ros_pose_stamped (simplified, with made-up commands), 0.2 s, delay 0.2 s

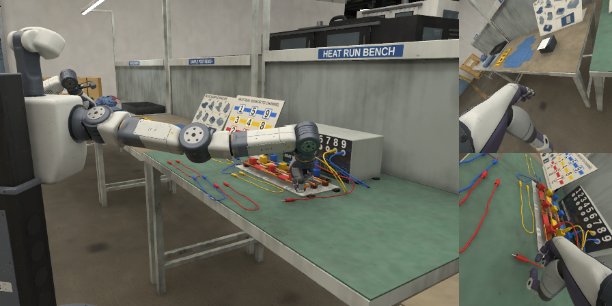R 112 -865 858, -3 -10 -99, 98 18 -4, 6, tips 18 32 107, 18 62 107, 6 43 74, -10 41 66, -21 39 59. L 582 128 1003, 0 0 -100, -100 0 0, 96, tips 15 12 123, 21 -106 124, 4 -106 125, -13 -107 122, -28 -104 102. Base. Camera -1006 -824 1252, 96 16 -23, 16 -99 0
right_pose: {position: {x: 0.1122, y: -0.8651, z: 0.8575}, orientation: {x: 0.640, y: 0.767, z: -0.049, w: 0.023}}
right_gripper: {position: 0.0057}
right_thumb: {thumb_x: 0.0179, thumb_y: 0.0319, thumb_z: 0.1067}
right_index: {index_x: 0.0182, index_y: 0.0617, index_z: 0.1073}
right_middle: {middle_x: 0.0064, middle_y: 0.0435, middle_z: 0.0740}
right_ring: {ring_x: -0.0098, ring_y: 0.0405, ring_z: 0.0661}
right_little: {little_x: -0.0213, little_y: 0.0393, little_z: 0.0591}
left_pose: {position: {x: 0.5821, y: 0.1278, z: 1.0030}, orientation: {x: 0.707, y: -0.707, z: 0.000, w: 0.000}}
left_gripper: {position: 0.0960}
left_thumb: {thumb_x: 0.0151, thumb_y: 0.0120, thumb_z: 0.1231}
left_index: {index_x: 0.0211, index_y: -0.1057, index_z: 0.1242}
left_middle: {middle_x: 0.0040, middle_y: -0.1062, middle_z: 0.1253}
left_ring: {ring_x: -0.0125, ring_y: -0.1069, ring_z: 0.1215}
left_little: {little_x: -0.0281, little_y: -0.1044, little_z: 0.1022}
base: {forward: 0.0000, left: 0.0000, turn_left: 0.000}

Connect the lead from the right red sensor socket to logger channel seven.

right_pose: {position: {x: 0.1229, y: -0.8712, z: 0.8578}, orientation: {x: 0.537, y: 0.834, z: -0.070, w: 0.110}}
right_gripper: {position: 0.0058}
right_thumb: {thumb_x: 0.0179, thumb_y: 0.0319, thumb_z: 0.1068}
right_middle: {middle_x: 0.0064, middle_y: 0.0436, middle_z: 0.0742}
right_ring: {ring_x: -0.0098, ring_y: 0.0406, ring_z: 0.0660}
right_little: {little_x: -0.0211, little_y: 0.0392, little_z: 0.0591}
left_pose: {position: {x: 0.5820, y: 0.1278, z: 1.0030}, orientation: {x: 0.707, y: -0.707, z: 0.000, w: 0.000}}
